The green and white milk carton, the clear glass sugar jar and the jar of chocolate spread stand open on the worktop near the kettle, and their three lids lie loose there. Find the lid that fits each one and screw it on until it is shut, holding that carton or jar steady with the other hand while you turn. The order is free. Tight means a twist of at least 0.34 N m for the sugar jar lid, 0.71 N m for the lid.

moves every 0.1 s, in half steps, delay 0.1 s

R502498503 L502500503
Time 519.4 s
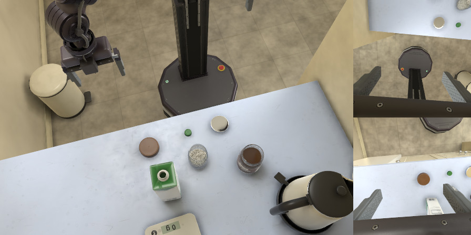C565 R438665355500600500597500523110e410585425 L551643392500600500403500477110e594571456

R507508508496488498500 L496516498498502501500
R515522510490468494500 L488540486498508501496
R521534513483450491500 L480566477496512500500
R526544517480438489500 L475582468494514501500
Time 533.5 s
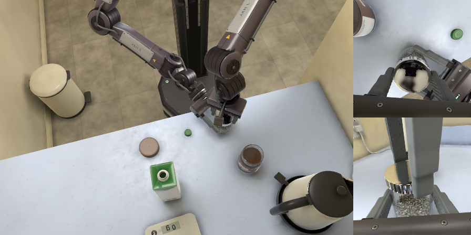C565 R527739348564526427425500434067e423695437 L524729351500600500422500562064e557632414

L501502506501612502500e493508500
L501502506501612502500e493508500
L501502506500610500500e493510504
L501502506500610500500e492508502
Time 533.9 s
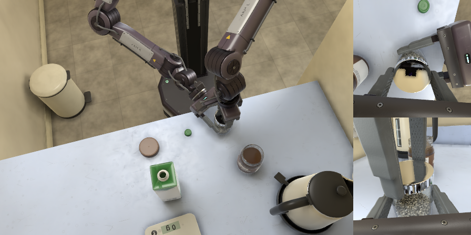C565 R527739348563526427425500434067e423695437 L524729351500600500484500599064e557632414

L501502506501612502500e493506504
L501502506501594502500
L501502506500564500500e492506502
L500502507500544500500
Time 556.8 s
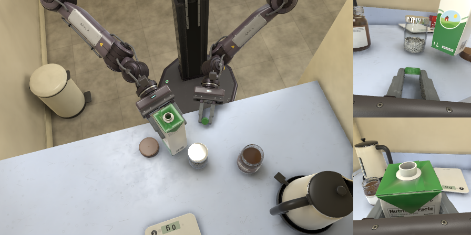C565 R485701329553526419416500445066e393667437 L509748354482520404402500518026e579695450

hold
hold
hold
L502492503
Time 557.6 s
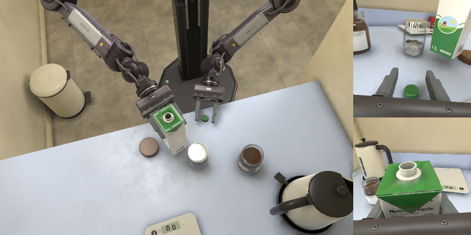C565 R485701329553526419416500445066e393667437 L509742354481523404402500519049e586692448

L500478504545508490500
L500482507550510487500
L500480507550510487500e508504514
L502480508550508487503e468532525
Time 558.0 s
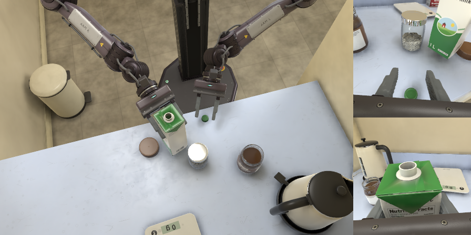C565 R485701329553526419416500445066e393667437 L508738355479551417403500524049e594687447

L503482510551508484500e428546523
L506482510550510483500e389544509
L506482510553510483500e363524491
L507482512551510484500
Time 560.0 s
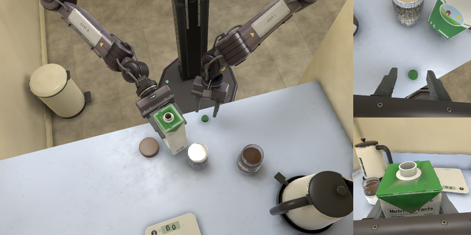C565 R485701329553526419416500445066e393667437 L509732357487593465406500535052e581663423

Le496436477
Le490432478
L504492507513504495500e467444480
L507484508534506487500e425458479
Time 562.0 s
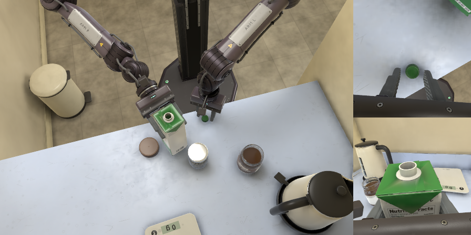C565 R485701329553526419416500445066e393667437 L509750360493598484408500539041e567654417

hold
L503496505500500500494
hold
L502498503500500500494
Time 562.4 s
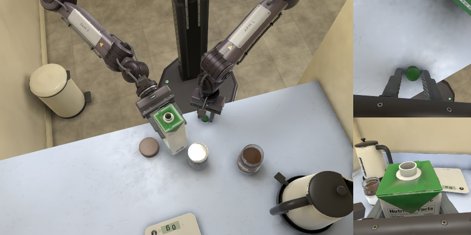C565 R485701329553526419416500445066e393667437 L509750360493598484408500539035e567654417

L500498504
L500498504500500500494
hold
L503496505500500500494
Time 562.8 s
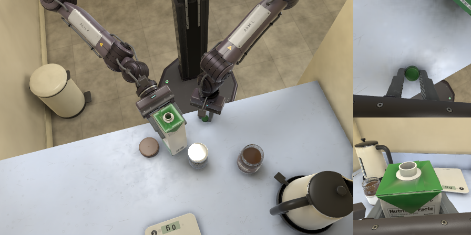C565 R485701329553526419416500445066e393667437 L509750360493599484408500539027e566654417

L503478505
L502450503
L502422503e514460492
L503402505e512448489
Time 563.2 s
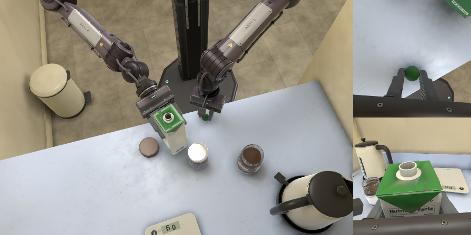C565 R485701328553526419416500445066e393667437 L509743360493598484408500539026e569649416

L503392505500498500500e514446492
L500390504e505444493
L502390503e498426492
L502390503e496408498
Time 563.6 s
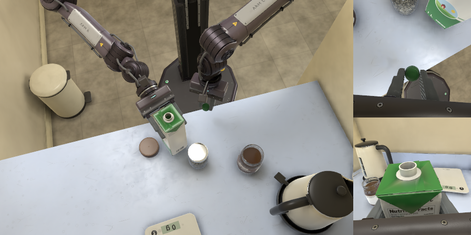C565 R485701329553526419416500445066e393667437 L509723360493598484408500538026e572640414

R514496517500494500500 L503392505e493400504
R539496535500486500500 L501392506500498500500e488398511
R562498554500478500500 L503392505e483400519
R578500566498472501500 L503390505e480402525
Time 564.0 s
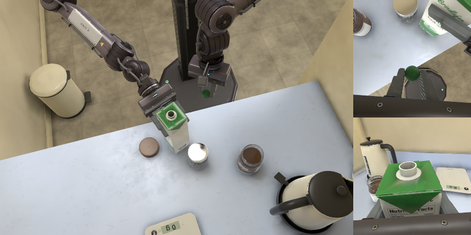C565 R488701332557526422419500441066e393667437 L509699360493598484407500538026e573618415

R585502571500470500500 L509416504e485424525
R583502572500468500500 L521458500e493460516
R581506571500468500500 L519486496
R578508566500470500500 L511496498
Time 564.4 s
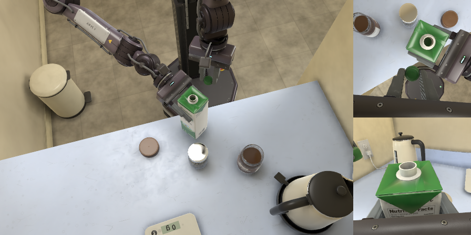C565 R506703346573526437434500425066e396670436 L511682360494598484407500537026e571601421

R557510550497478499500 L504498502500498500500
R525514527498490501500
R504516511 L499510505
R499514505500500500500 L500528504
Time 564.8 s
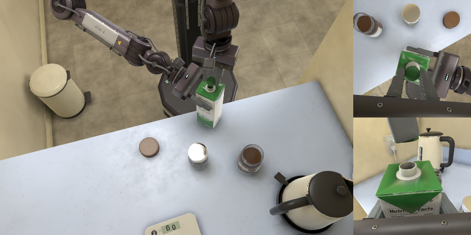C565 R518707356582526449447500415066e399674434 L512682359494598484407500537026e571602421

R500508504 L502528503
L503512505
L505502504
hold
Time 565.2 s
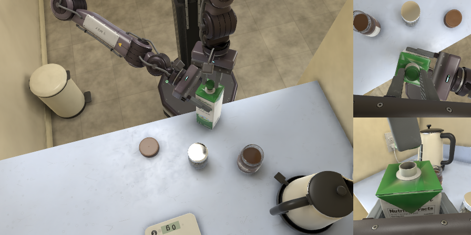C565 R517709356582526449447500415066e399675435 L512686359494599484407500537026e572604420

hold
hold
hold
L501502506
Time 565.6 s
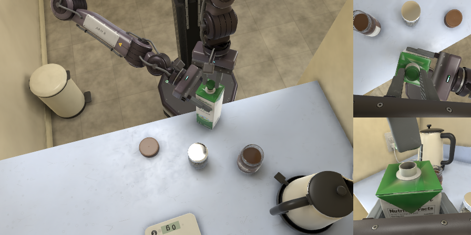C565 R517709356582526449447500415066e399675435 L512687359494599484407500537026e572604420

L502506508
L502508508
L501506506
L501506506
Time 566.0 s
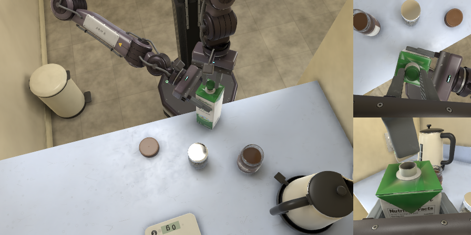C565 R517709356582526449447500415066e399675435 L512688360494599484407500537026e572605419

L501508506
L503508505
L502508503
L502508503
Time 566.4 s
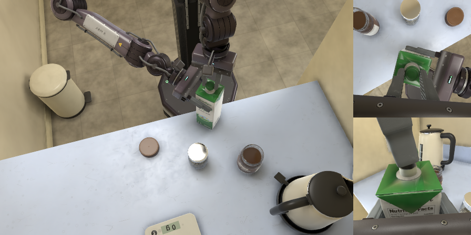C565 R517709356582526449447500415066e399675435 L512690360494599484407500537026e572606419

L502508503
L500506504
L500506504
hold
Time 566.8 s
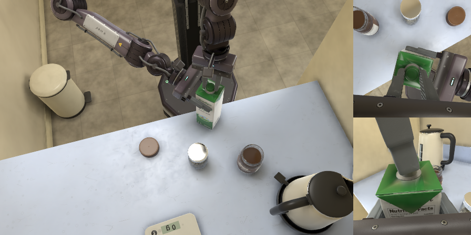C565 R517709356582526449447500415066e399675435 L512692360494599484407500537026e572607419

hold
hold
L502496503500500500512
hold
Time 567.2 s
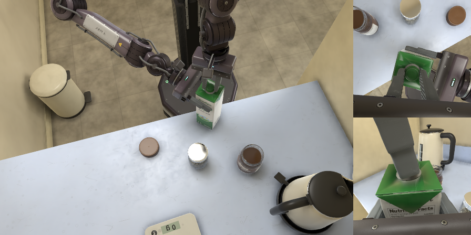C565 R517709356582526449447500415066e399675435 L512693360494599484407500537026e572607418

hold
hold
L503498505502498499500
L503500505510492497500
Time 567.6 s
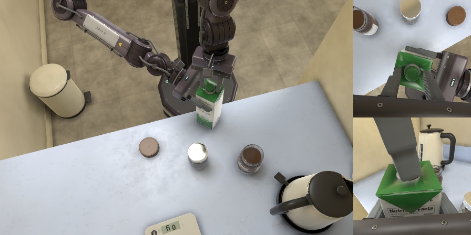C565 R517709356582526449447500415066e399675435 L512693360494599484407500537038e572607418

R501496502 L502502503518484494500
L502502503522480494500e433504497
L500500504519482493500
L502496503510488497500
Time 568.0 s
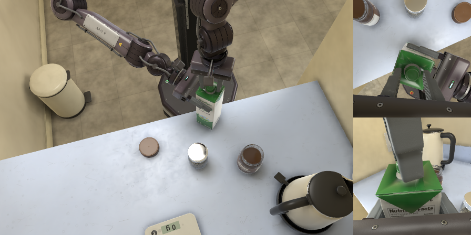C565 R517709356582526449447500415066e399675435 L512693360499600497403500525038e560608418

L503498505
hold
hold
hold
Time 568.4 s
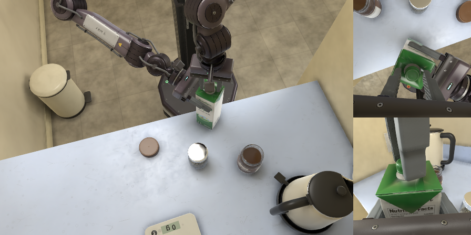C565 R517709356582526449447500415066e399675434 L512693360500600500402500522038e559608418

L500500504500500500462
hold
L503498505
hold
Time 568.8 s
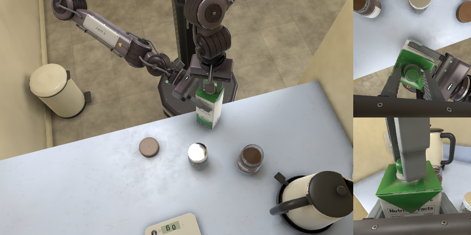C565 R517709356582526449447500415066e399675434 L512693360500600500402500522038e559608418

hold
hold
hold
L503500505500530500500e487488505
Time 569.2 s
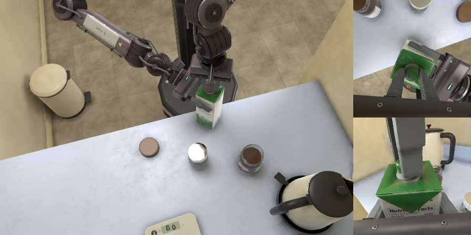C565 R517709356582526449447500415066e399675434 L512693360500600500402500522026e559608418

L503500505500574500500
L503502505500602500500
L502502503500610500500
L500502504500610500500
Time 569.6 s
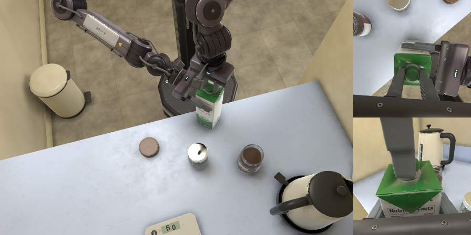C565 R517709356582526449447500415066e400675434 L512693360500600500423500564026e558604419

L501502506500610500500e485490506
L501502506500612500500e491500501
L501502506500612500500e494508497
L501502506500610500500e495510496
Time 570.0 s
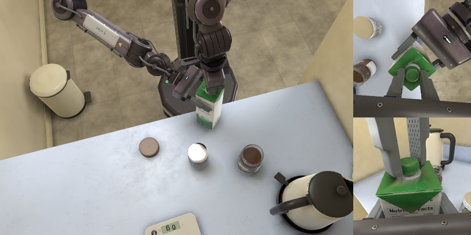C565 R517709356582526449447500415066e399675435 L512693360500600500507500600026e556601421

L501502506500610500500e494508497
L501502506502610499500e490506499
L501502506502610499500e490506499
L502502508500610500500e494508497
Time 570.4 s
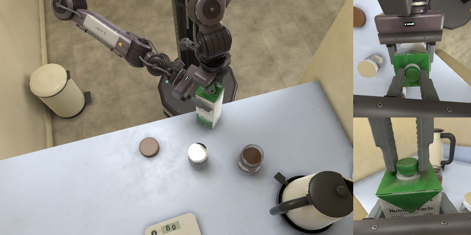C565 R517709356582526449447500415066e399675435 L512694359500600500579500562026e556601421

L502502508500610500500e494508497
L502502508502610499500e494510497
L502502508502610499500e492506498
L502502508502610499500e492508498
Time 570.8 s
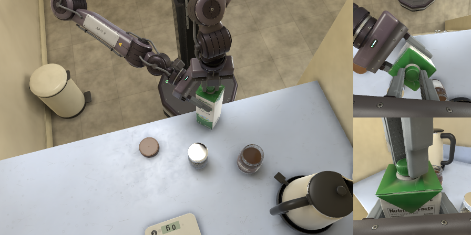C565 R517709356582526449447500415066e399675435 L512694359500600500600500493026e556601421

L504502507499612498500e492506498
L504502507500610500500e491508496
L504502507502610499500e494510497
L503502505501592497500e492510498
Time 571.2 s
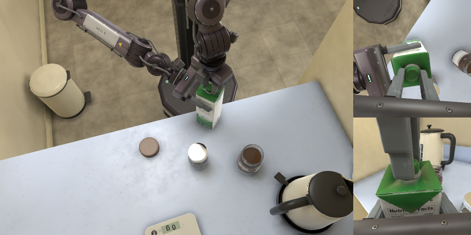C565 R518709356582526449447499415066e400675434 L512694360499600500553500415026e557601421

L503502505499562498500
L504502507500544500500e494508497
L506502506500540500500e494508497
L505502504500538500500e490504499
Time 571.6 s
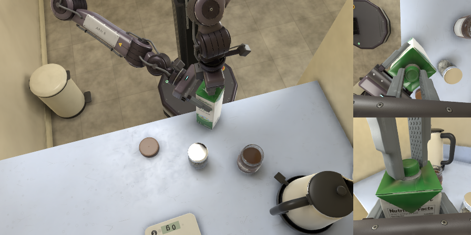C565 R517709356582526449447500415066e399675434 L512694360499600500508500400026e556601421

L505502504499538498500e492506498
L503502505499540498500
L505502504500540500500e494506497
L506502506500534500500
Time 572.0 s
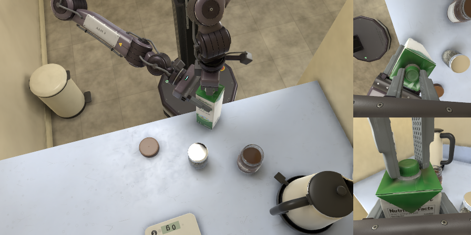C565 R517709356582526448447500415066e400675435 L512694360500600500483500402026e556601421

L506502506499522498500e497512495
R502496503500500500500 L502498503500496500500e495506499
hold
hold
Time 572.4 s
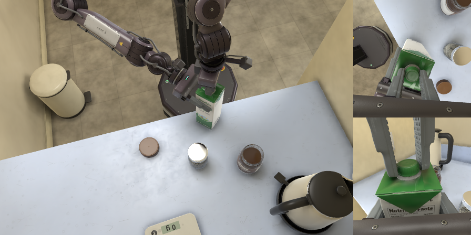C565 R517709356581526447445500416066e400675435 L512694360499600500471500404026e556601421

hold
hold
L503498505500498500521
hold
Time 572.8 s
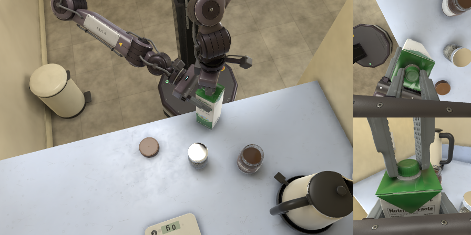C565 R517709356581526448446500416066e400675435 L512694360500600500472500404026e556601421

hold
hold
hold
hold
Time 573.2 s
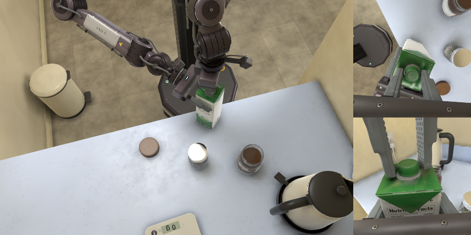C565 R517709356581526448446500416066e400675435 L512694360500600500473500404046e556601421

R502494503 L504492507
R502484503 L516464519
R499470503 L530436536
R495454499 L544428553
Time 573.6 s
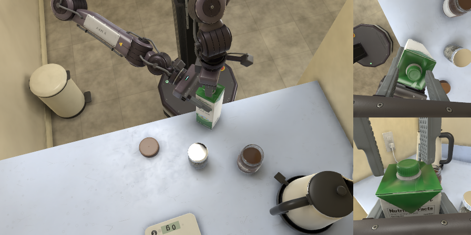C565 R517708356581527448445501416066e399674434 L514689361500600500473500404047e561595423

R484454493497506499500 L550438559500494500500
R457468470497516499500 L535464540501460502500
R427484445500526500500 L512488516501422502500
R410494432500530500500 L498500501503406501500
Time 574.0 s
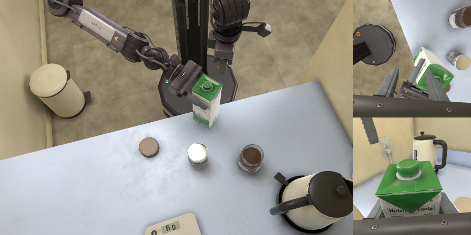C565 R511700351576526441439500421066e395669435 L522678371499600499494499400047e572590427

R408496433499532498500 L497502499502404499500
R414496435497532499500 L500500504500404500500e499510494
R421492435498532501500 L505498509500404500500e496500500
R433490428500530500500 L508496509500404500500e496504498
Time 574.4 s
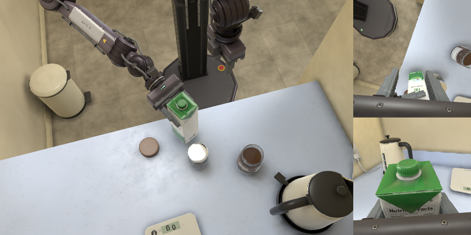C565 R490701335560526424422500438066e393666437 L521679370499600500562500422047e573592426

R444492419500530500500 L506496506500410500500e492500498
R460494407500532500500 L501500502500444500500e488498500
R474494399500532500500 L501500502
R487494399499530498500
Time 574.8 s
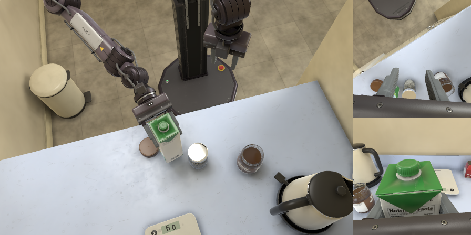C565 R479701315541526412409500458066e401674431 L521679370500600500593500463047e573592426

R498492402500530500500
R505496409500530500500
R506498423500526500500
R506508455500516500500 L501498506
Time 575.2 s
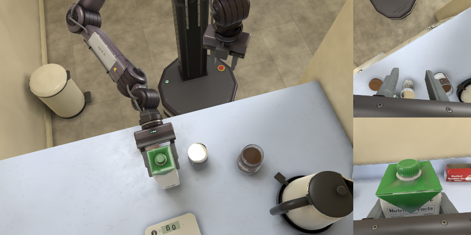C565 R478702292520526405402500480066e418681419 L522679370500600500593500463047e573592426

R504512484
R503516501
R501514506
R504514507
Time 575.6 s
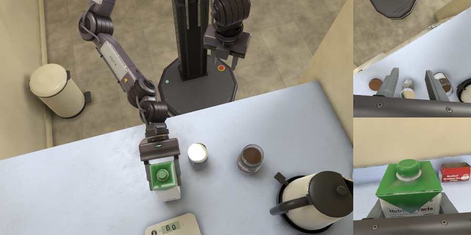C565 R478705288515526405401500484066e421682417 L522679370500600500593500463047e573592426

R505514504500500500536 L505498504
hold
R503496505
hold
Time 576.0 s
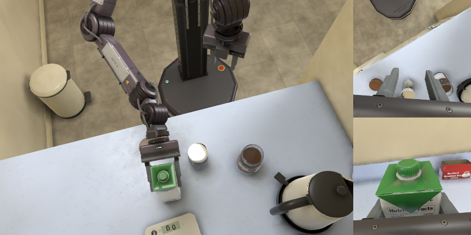C565 R478709288515526405401500484066e423683417 L522678370500600500593500463047e573592426

hold
hold
hold
hold
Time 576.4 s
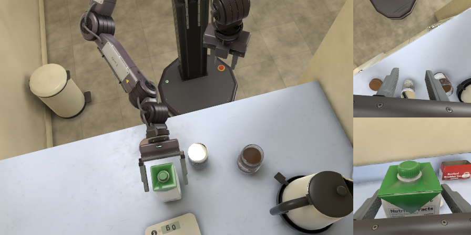C565 R478708288515525404401500484102e423682417 L522678371500600500593500463047e572592426

R501498506 L503504501496498500507
R499492531 L510522490483492498500
R494484557 L520546475465484495519
R487480581 L529564462449478495500
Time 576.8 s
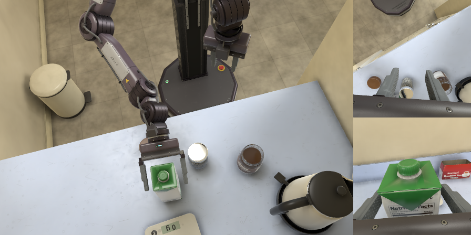C565 R478708292515526405401500484102e418682421 L523682368501600491594496467047e576594425

R485480590502498503500 L531576454438474497531
R484494576510496517500 L532580451434474499500
R484510553520492535500 L531578450432476502518
R485520534527486547500e476472498 L533578449431478505500e480560470
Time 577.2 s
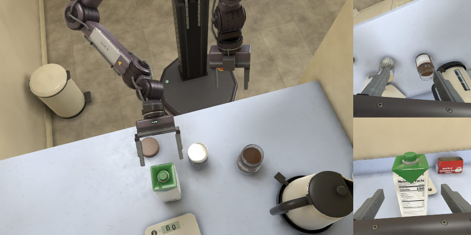C565 R474706309515532406402492482102e406677428 L529699358509586449598483490085e579603421

R485524525530480552500e488476486 L532576451431480508511e481584467
R485526525533476553500e497480479 L530572452430482511500e498620469
R483526526535474552500e507486473 L531570459433484511508e503632477
R481524527535470549500e518492467 L530562469442488511500e483606487
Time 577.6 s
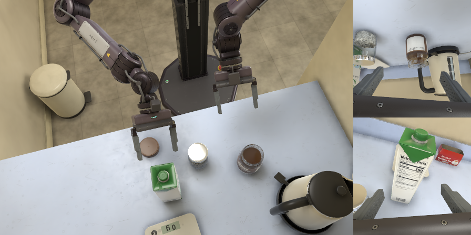C565 R470711314511557419415462462102e404672424 L536716346515551415599491512108e578625415

R482526529536466546500 L525548479451492508500
R483526531537462543500 L512522489471498505500
R483526531539460540497 L503506498489500502500
R483526531541458534500
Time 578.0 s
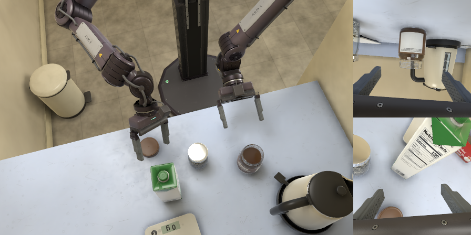C565 R467717319507577436441452435102e407671419 L540724342518527405598500518110e573635414

R484526532540454532500
R487526533539452528500e537464448
R487524533541452523500e533448446 L502498503
R483520531538454517500e530440448
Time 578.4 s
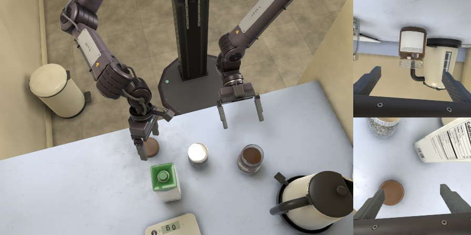C565 R462724326503594467484468407099e416662406 L540724341518526405598500519110e573636414

R485518530538454513500e530432452
R486516527533458509500e536432454
R488512523528464505500e538440462
R491506517518478503500e532462475
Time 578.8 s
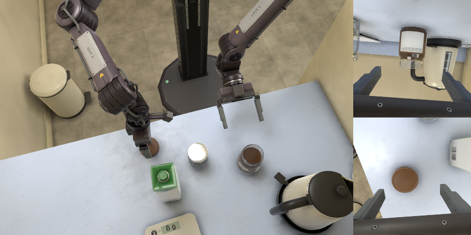C565 R459728331501600491516491402099e420652399 L540724341518526405598500519110e573636414

Re520484486
R500500507503498501500
hold
R502498503
